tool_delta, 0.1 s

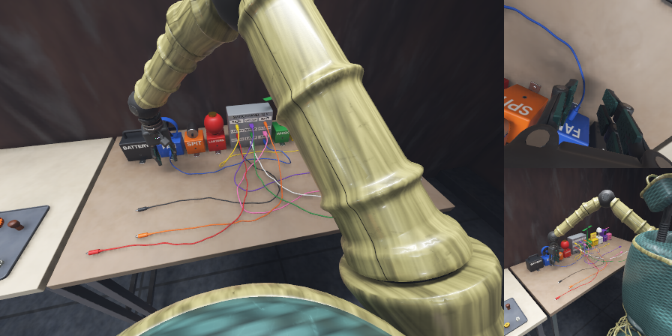R -337 520 596, -4 99 9, -91 0 -42, 46. Base. Head -13 44. Camera 589, 0 70 71, 100 0 0

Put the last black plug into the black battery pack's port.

R519505492498501482500 B500500500
